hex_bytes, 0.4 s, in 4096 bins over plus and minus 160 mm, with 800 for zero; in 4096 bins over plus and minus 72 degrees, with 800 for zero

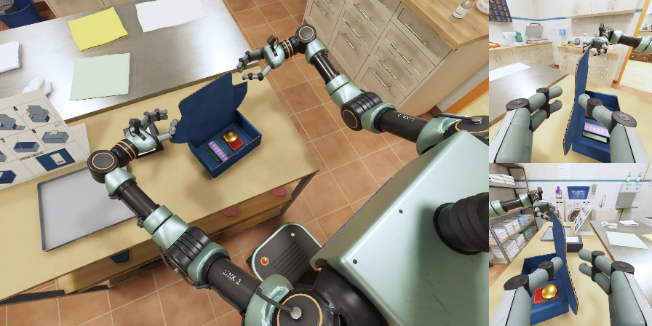R 10 631 633, -89 26 -38, -41 -5 91, 24, tips 0 -21 145, 12 20 147, -12 20 146. L -228 632 432, 52 26 81, 83 5 -55, 24, tips 0 21 146, 12 -20 146, -12 -20 147. Base. Camera 1780, 2 91 41, 100 -2 0

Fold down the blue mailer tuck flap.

89A770A288788087E2CE980080080080080080080080080088D892A0C78780781DCF6800800800800800800800800800800800800
